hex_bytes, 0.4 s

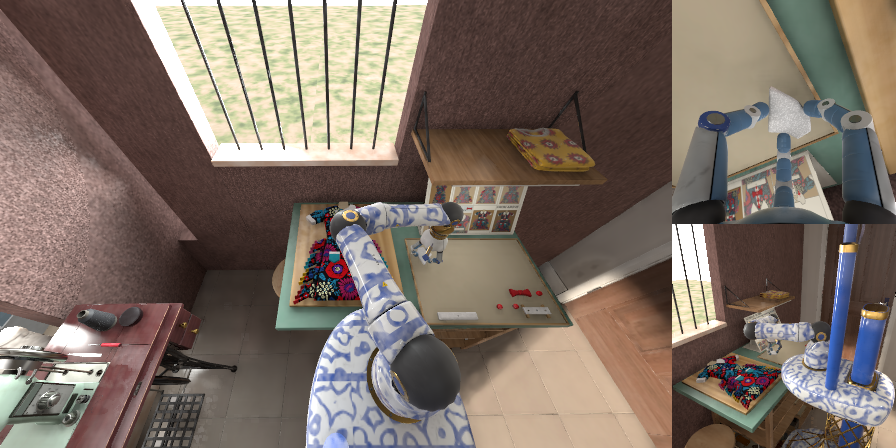R 352 763 453, 3 100 4, -44 -2 90, 44, tips 0 -28 147, 29 17 146, -25 14 147. Base. Head 0 52. Camera 829, 0 78 62, 100 0 0

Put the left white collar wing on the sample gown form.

B48C617BC7DC7FB7B0CB4800800800800800800800800800800800800800800
